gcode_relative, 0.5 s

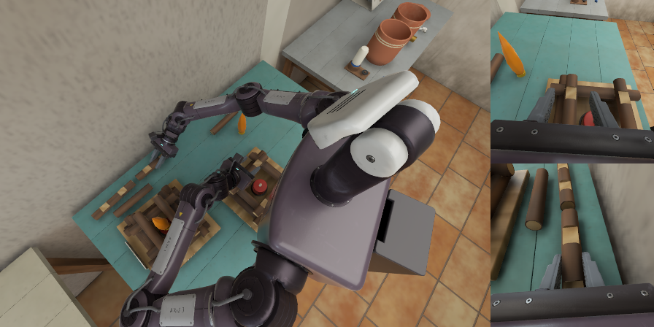R 645 -5 18, 21 74 -64, 96 -27 0, 29. L 251 -129 183, -20 -78 -59, -97 25 -1, 52. Base. Camera 157 190 964, 13 -37 -92, -89 -45 5

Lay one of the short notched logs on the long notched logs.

T1 G91 G1 X-0.6 Y-0.3 Z6.8 A0.0 B0.0 C0.0 S0.0
T2 G91 G1 X4.3 Y11.8 Z-0.6 A0.0 B0.1 C2.3 S51.9
